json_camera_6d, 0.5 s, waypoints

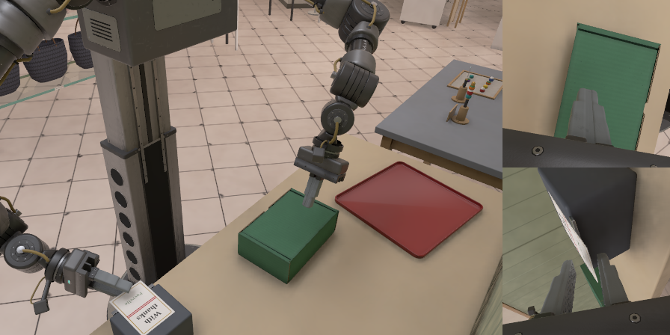R -261 252 857, 93 37 5, -29 63 72, 26. L 135 80 978, -26 92 29, -79 -38 48, 0. Base. Camera 792, 4 -82 -58
{"right": {"position": [-0.261, 0.252, 0.857], "rotation": [-0.236, 0.685, -0.689, -0.289, 0.628, 0.723], "gripper": 0.026}, "left": {"position": [0.135, 0.080, 0.978], "rotation": [-0.555, 0.103, -0.826, -0.790, -0.376, 0.484], "gripper": 0.000}, "base": [0.000, 0.000, 0.000]}

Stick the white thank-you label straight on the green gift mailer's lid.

{"right": {"position": [-0.261, 0.251, 0.856], "rotation": [-0.237, 0.683, -0.691, -0.290, 0.629, 0.722], "gripper": 0.000}, "left": {"position": [0.135, 0.080, 0.978], "rotation": [-0.555, 0.103, -0.826, -0.790, -0.376, 0.484], "gripper": 0.000}, "base": [0.000, 0.000, 0.001]}
